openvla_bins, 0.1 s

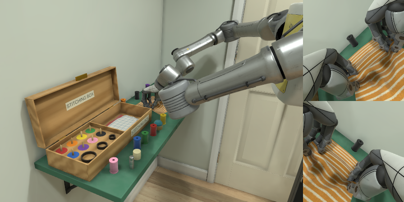R 65 -14 1270, -5 93 37, -92 -19 34, 0, tips 18 46 132, 24 60 135, 7 63 135, -11 58 132. L 3 30 1164, -2 91 42, 76 29 -58, 0, tips 18 -48 132, 25 -62 135, 6 -62 134, -11 -59 131. Base. Camera 498, 3 -92 -39

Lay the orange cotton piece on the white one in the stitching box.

128 126 128 128 128 128 1 128 128 128 128 128 128 128 128 128 128 128 128 128 127 128 128 128 128 0 128 128 128 128 128 128 128 128 128 128 128 128 128 128 128
